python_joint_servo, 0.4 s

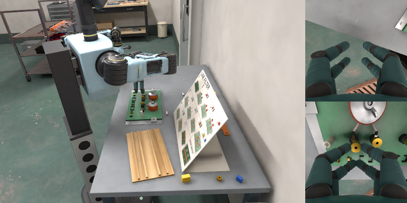R joints 80 -7 -100 92 -101 81 39, 308 125 61, 0 0 -100, -48 -88 0, 14, tips 19 -15 130, 19 15 131, -19 6 127, -19 -6 127. L joints 118 111 -117 134 -97 96 -74, 299 403 149, 0 0 -100, -16 -99 0, 25, tips 19 20 131, 19 -20 131, -19 -20 131, -19 20 131. Torso joints 748. Base. Camera -151 -980 713, 38 76 -53, 88 -47 -6
right.servo_j([1.389, -0.120, -1.754, 1.603, -1.759, 1.421, 0.685])
right.gripper.move(0.014)
right.move_thumb(0.019, -0.015, 0.130)
right.move_index(0.019, 0.015, 0.131)
right.move_middle(-0.019, 0.006, 0.127)
right.move_ring(-0.019, -0.006, 0.127)
left.servo_j([2.055, 1.932, -2.037, 2.333, -1.698, 1.682, -1.297])
left.gripper.move(0.025)
left.move_thumb(0.019, 0.020, 0.131)
left.move_index(0.019, -0.020, 0.131)
left.move_middle(-0.019, -0.020, 0.131)
left.move_ring(-0.019, 0.020, 0.131)
torso.move(0.748)
base.move(0.000, 0.000, 0.000)

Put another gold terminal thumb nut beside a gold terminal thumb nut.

right.servo_j([1.377, -0.133, -1.764, 1.564, -1.765, 1.409, 0.663])
right.gripper.move(0.001)
right.move_thumb(0.019, -0.004, 0.127)
right.move_index(0.019, -0.002, 0.124)
right.move_middle(-0.019, 0.000, 0.124)
right.move_ring(-0.019, 0.000, 0.124)
left.move_middle(-0.019, -0.020, 0.130)
